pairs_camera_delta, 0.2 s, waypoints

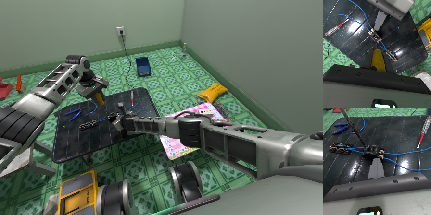R -248 64 709, -59 -4 81, 68 -57 47, 0. L -310 -33 622, 0 62 78, -51 67 -53, 27. Base. Head -15 50. Camera 889, 0 -64 -77

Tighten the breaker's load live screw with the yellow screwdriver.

R: position x=+0 y=+0 z=+0 | L: position x=-1 y=+0 z=+0 rotation rx=+0.0 ry=-17.5 rz=-21.9 grip=-27 | base forward=+0 left=+0 turn_left=+0.0
